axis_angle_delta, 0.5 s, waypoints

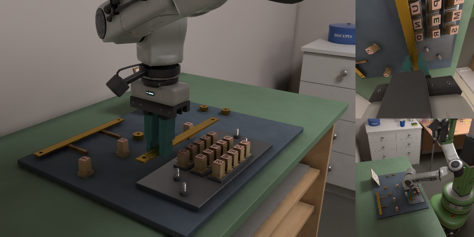R 661 162 81, 1 1 -100, -99 15 -1, 19. Base. Camera 335 718 385, 43 -83 -36, -89 -46 0

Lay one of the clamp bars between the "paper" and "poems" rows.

position: -7.8 -0.2 -0.9; rotation: -0.69 0.70 0.15 0.4; gripper: 0.0
base: 0.0 0.0 0.0
